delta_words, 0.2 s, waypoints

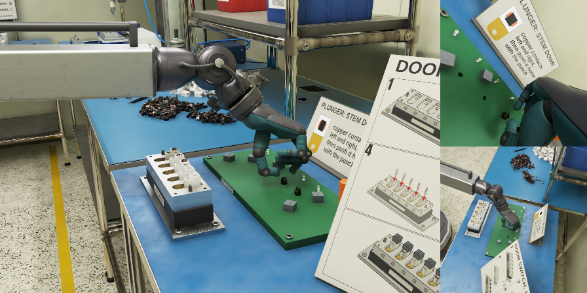R 104 340 778, 9 94 -33, 97 0 26, 4, tips 18 32 104, 19 64 105, 6 36 86, -8 31 79, -18 32 70. Base. Camera 368, -1 34 94, 100 4 0

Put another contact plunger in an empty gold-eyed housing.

R down 8 tipaway 0 open 1t500500500i500500500m500500500r500500500l500500500 B500500500
